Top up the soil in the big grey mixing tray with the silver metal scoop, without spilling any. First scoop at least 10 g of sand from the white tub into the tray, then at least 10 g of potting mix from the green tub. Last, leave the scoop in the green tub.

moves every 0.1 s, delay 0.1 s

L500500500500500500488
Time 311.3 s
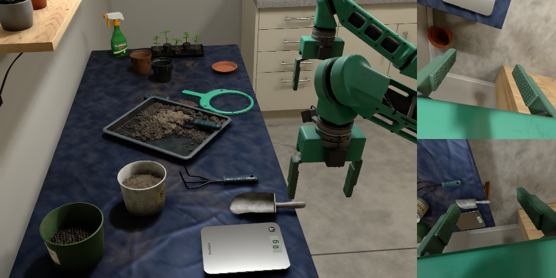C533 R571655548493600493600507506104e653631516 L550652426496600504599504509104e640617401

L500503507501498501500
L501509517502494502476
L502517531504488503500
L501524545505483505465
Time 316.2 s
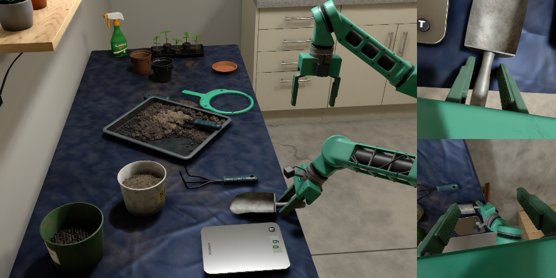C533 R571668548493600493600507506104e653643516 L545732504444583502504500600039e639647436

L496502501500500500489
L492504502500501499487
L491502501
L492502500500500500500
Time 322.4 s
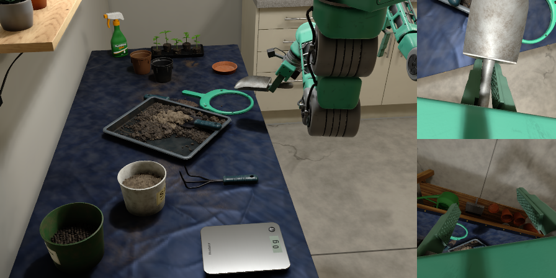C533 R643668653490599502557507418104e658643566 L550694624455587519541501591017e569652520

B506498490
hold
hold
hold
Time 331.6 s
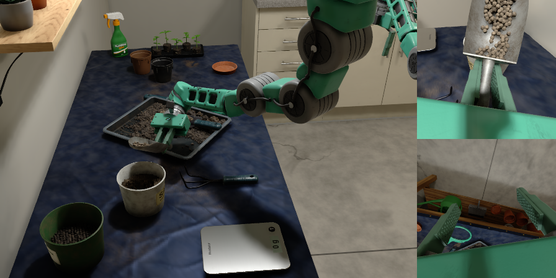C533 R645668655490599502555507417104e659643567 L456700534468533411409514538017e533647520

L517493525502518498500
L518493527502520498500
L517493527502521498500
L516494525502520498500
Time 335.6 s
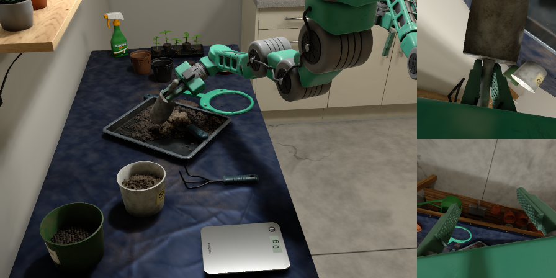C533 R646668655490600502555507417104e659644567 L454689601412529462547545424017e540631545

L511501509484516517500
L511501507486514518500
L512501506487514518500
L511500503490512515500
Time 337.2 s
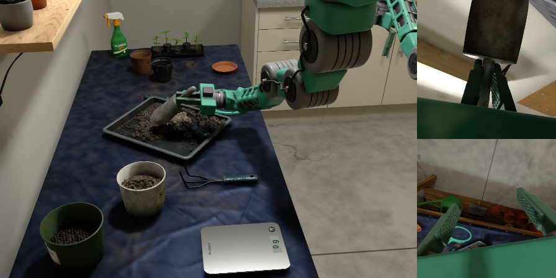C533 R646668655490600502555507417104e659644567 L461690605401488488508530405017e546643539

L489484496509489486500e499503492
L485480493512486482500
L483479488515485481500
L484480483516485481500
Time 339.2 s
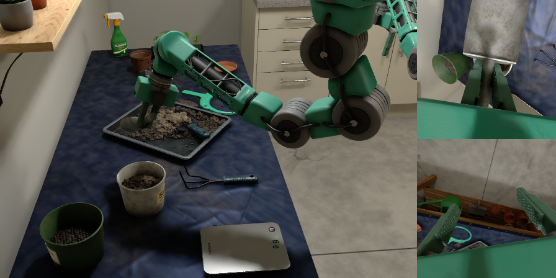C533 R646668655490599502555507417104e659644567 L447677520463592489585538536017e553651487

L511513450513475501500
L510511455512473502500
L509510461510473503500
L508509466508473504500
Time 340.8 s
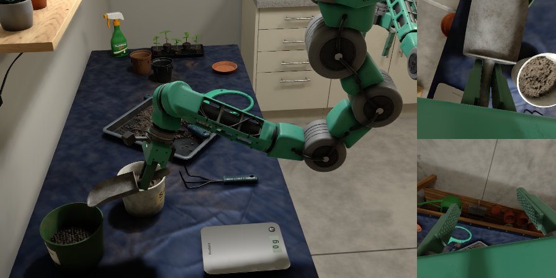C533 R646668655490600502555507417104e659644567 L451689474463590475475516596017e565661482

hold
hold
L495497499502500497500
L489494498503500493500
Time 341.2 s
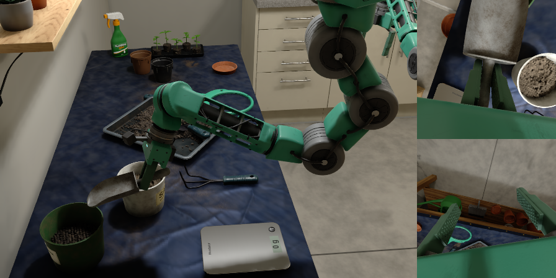C533 R646668655490600502555507417104e659644567 L451689474465590476476516596017e562662482

L480491495505499488500
L476490494506499484500
L477490494506499483500
L479491495506500483500
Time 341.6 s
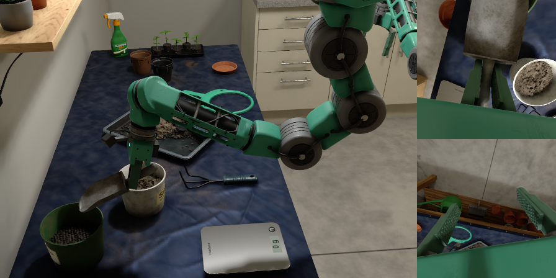C533 R646668655490599502555507417104e659644567 L443686472482597483478513597017e540655482

L482495495506500483500
L483498495505500483500
L484501495505500482500
L485503496505500483500
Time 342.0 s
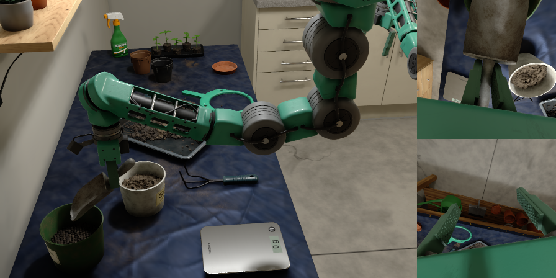C533 R646668655490599502555507417104e659644567 L435684470509599492480510598017e519640480

L488507497505500483500e458464494
L491511497505500483500e459466494
L492516498504500486500e464476495
L493522499503500490500
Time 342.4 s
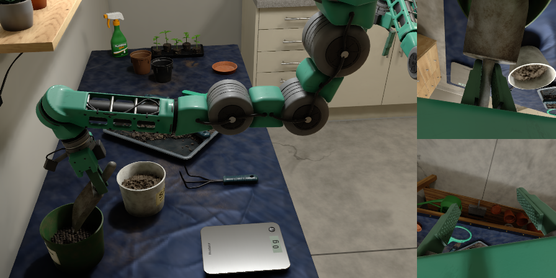C533 R645668655490599502555507417104e659644567 L430689468537593500483507598017e501626477

L495524499
L493522498
L492519498
L489516497
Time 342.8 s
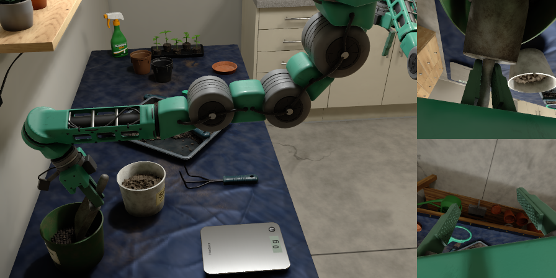C533 R646668655490600502555507417104e659644567 L428697468541591501483506598017e495628476

L488512496500500501500
L487509496499500503500
L489509497498500507500
L492511498497500511500
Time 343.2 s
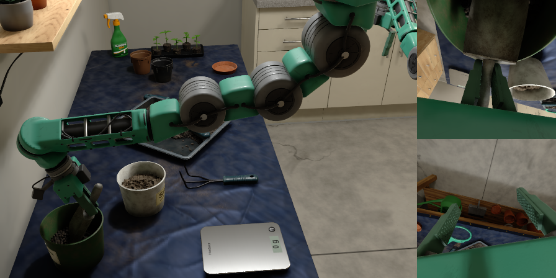C533 R646668655490599502555507417104e659644567 L422702466537593500483507598017e492629475

L494510498496500513500
L495508498496500512500
L496503499496500512500
L497498499496500514500
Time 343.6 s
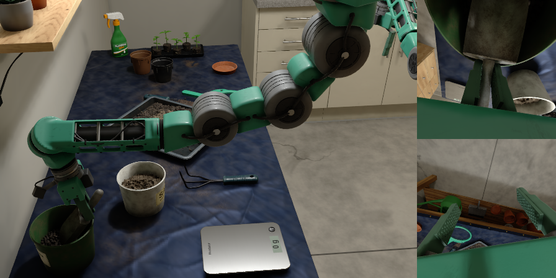C533 R646668655490600502555507417104e659644567 L420705466522597496481509598017e502641477

L501495500496500516500
L504494502495500517500
L507493503495500518500
L508494503495500518500
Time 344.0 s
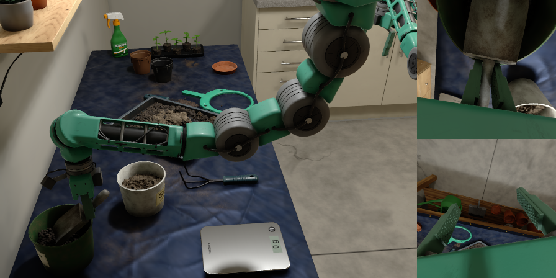C533 R646668655490600502555507417104e659644567 L421703466499599488479511597017e518654480

L508495501495500518500
L508496502495500518500
L508497502495500518500
L508499502495500518500
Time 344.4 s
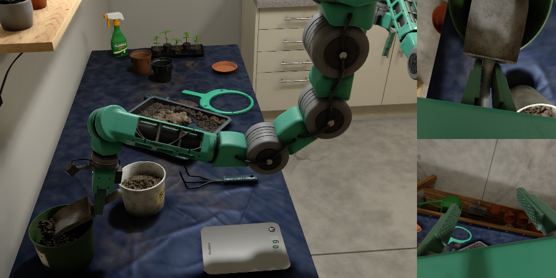C533 R646668655490600502555507417104e659644567 L425701467469593480475513596017e537664482

L506500502494500518500
L504501501494500518500
L503502501495500518500
L502500501495500519500
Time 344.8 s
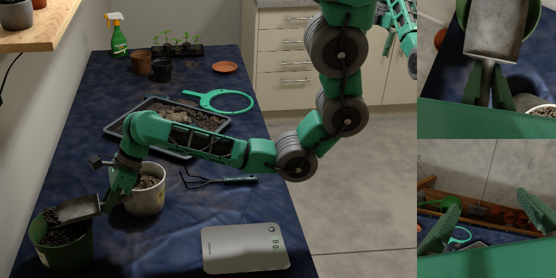C533 R646668655490600502555507417104e659644567 L427702468449582473472514595017e554669482

L501500500495500519500
L500499500495500519500
L498498499494500519500
L496497499494500518500
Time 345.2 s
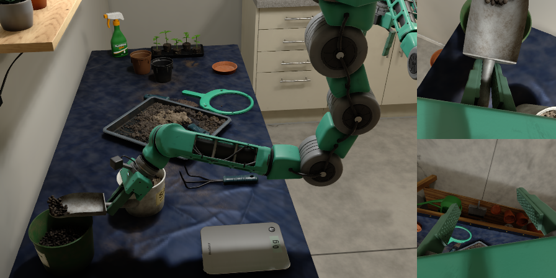C533 R646668655490600502555507417104e659644567 L428702468427559466468513594017e568671482

L495496499495501518500
L494494498495501519500
L494496498496500515500
L495497500497500511500
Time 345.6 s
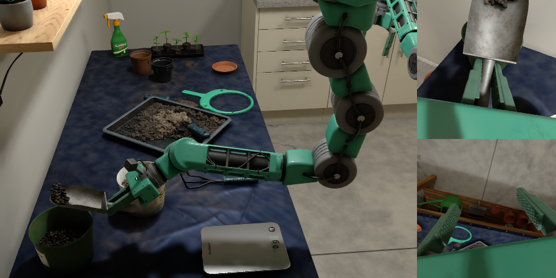C533 R646668655490600502555507417104e659644567 L426700467415539464465512593017e574672481

L496496500498500506500
hold
hold
hold
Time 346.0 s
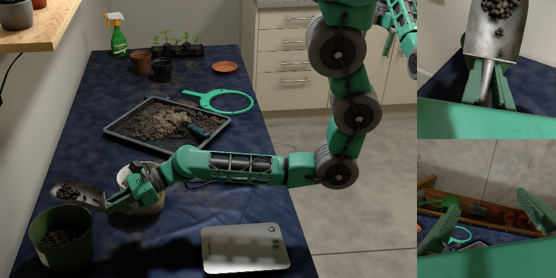C533 R646668655490600502555507417104e659644567 L425699467413532463464512593017e574673481

hold
hold
hold
hold
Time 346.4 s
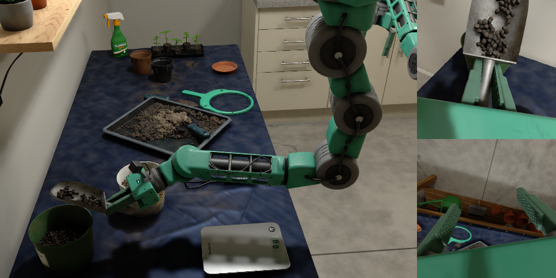C533 R646668655490600502555507417104e659644567 L425699467413532463464512593017e574673481

hold
hold
hold
hold
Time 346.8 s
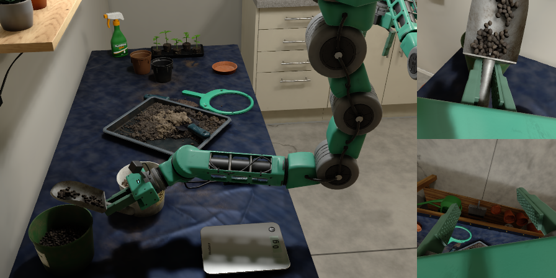C533 R646668655490600502555507417104e659644567 L425699467413532463464512593017e574673481

hold
hold
L505497510500503500500
L511493523500505499500
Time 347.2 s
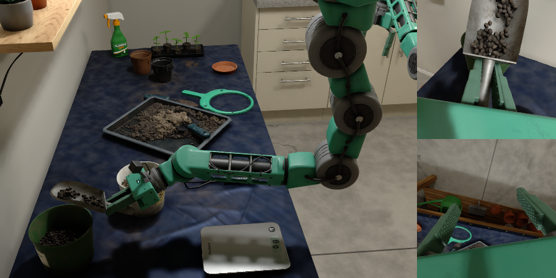C533 R646668655490600502555507417104e659644567 L425699467413532463465512593017e575672481

L518489538501508498500
L522487549501511497500
L524488555501513497500
L524489557501513497500
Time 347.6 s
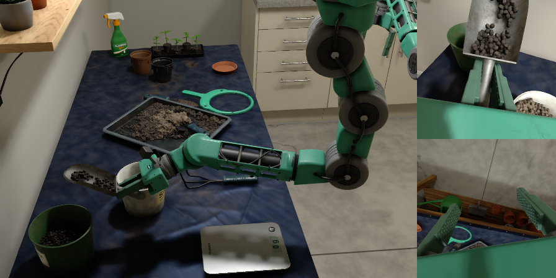C533 R646668655490600502555507417104e659644567 L433695485410536475478512597017e583670477

L524491557500513497500
L523493556500513496500
L523494556500513496500
L522494556500512496500
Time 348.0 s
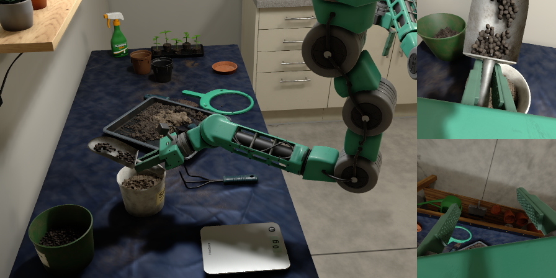C533 R646668655490600502555507417104e659644567 L443691509409541492497512599017e585668470

L522496556500512496500
L521497557499512497500
L521501557499511497500
L521504558499510497500
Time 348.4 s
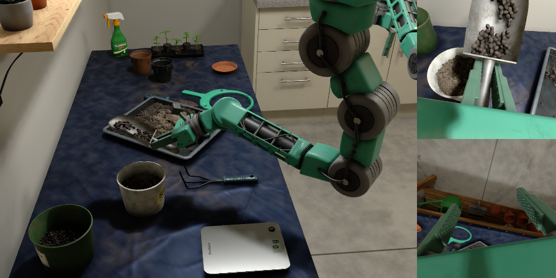C533 R646668655490600502555507417104e659644567 L452690533411546507515513598017e579669468

L521506559500510497500
L521508558500510498500
L521510557499510498500
L520512556499510497500
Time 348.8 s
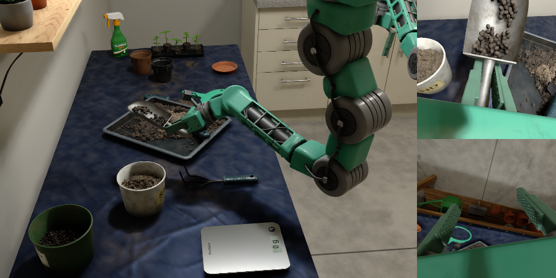C533 R646668655490600502555507417104e659644567 L461693558415549519529513595017e570671472

L518514556499511496500
L515516552498512495500
L510519543496515493500
L503519531493517491500
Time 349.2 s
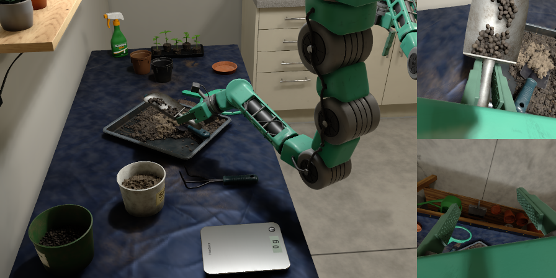C533 R646668655490600502555507417104e659644567 L468699581423555531545514588017e564672481

L496513514487515487500
L492505503481513485500
L490498500477512484500
L489496499475512485500
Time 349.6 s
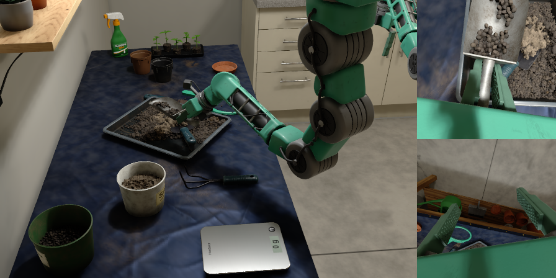C533 R646668655490600502555507417104e659644567 L466704587446579529568521570017e555669493

L488493500474512488500
L487491501473512490500
L485489500472513494500
L484486500472516498500
